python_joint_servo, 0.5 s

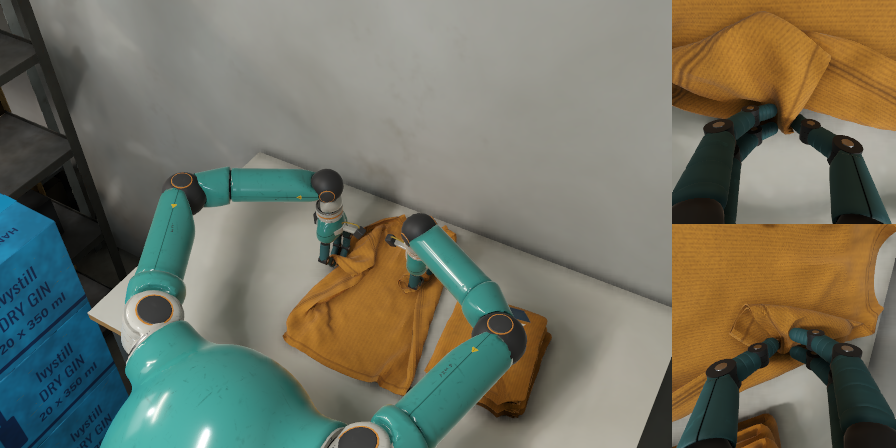R joints 115 40 -76 80 77 -72 59, 643 5 34, 33 15 -93, 93 12 35, 11, tips 0 -14 146, 12 14 147, -12 14 147. L joints 111 65 -79 91 -88 83 -122, 585 208 18, 6 1 -100, -99 -12 -6, 12, tips 0 15 145, 12 -16 146, -12 -14 147. Torso joints 353. Camera -362 -589 1327, 55 46 -70, 60 -80 -5
right.servo_j([2.016, 0.697, -1.332, 1.390, 1.351, -1.265, 1.031])
right.gripper.move(0.011)
right.move_thumb(0.000, -0.014, 0.146)
right.move_index(0.012, 0.014, 0.147)
right.move_middle(-0.012, 0.014, 0.147)
left.servo_j([1.941, 1.133, -1.373, 1.582, -1.534, 1.446, -2.131])
left.gripper.move(0.012)
left.move_thumb(0.000, 0.015, 0.145)
left.move_index(0.012, -0.016, 0.146)
left.move_middle(-0.012, -0.014, 0.147)
torso.move(0.353)

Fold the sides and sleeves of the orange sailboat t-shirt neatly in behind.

right.servo_j([2.010, 0.707, -1.333, 1.419, 1.343, -1.265, 1.050])
right.gripper.move(0.000)
right.move_thumb(0.000, -0.005, 0.146)
right.move_index(0.012, 0.005, 0.147)
right.move_middle(-0.012, 0.005, 0.147)
left.servo_j([1.937, 1.139, -1.374, 1.602, -1.533, 1.446, -2.119])
left.gripper.move(0.000)
left.move_thumb(0.000, 0.005, 0.145)
left.move_index(0.012, -0.008, 0.146)
left.move_middle(-0.012, -0.005, 0.147)
